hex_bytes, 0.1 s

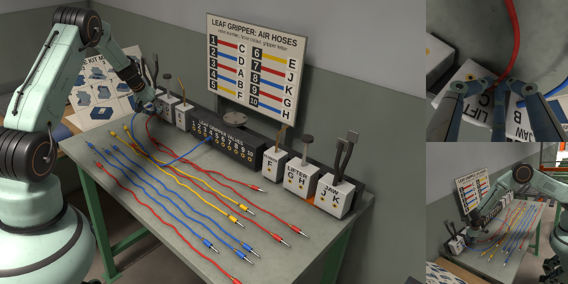R -241 697 1312, 33 89 32, -75 5 66, 5, tips 0 -15 146, 7 6 144, -2 7 142. Base. Camera 752, 0 54 84, 100 0 0

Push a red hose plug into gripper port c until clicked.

800800800800800800CAA800800800800800800800800800800800800
